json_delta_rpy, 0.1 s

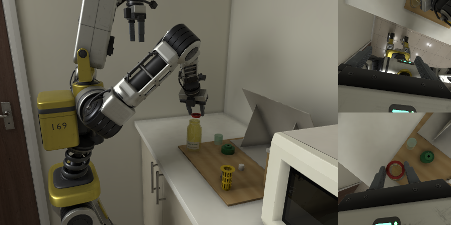R 488 14 1096, 38 33 -86, 67 -74 0, 47. L 256 112 1406, 0 0 -100, 0 -100 0, 110. Base. Camera -68 -926 1428, 39 87 -30, 91 -41 1

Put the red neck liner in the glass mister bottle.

{"right": {"position": {"x": -2.1, "y": -0.3, "z": -1.7}, "grip": 0.38}}
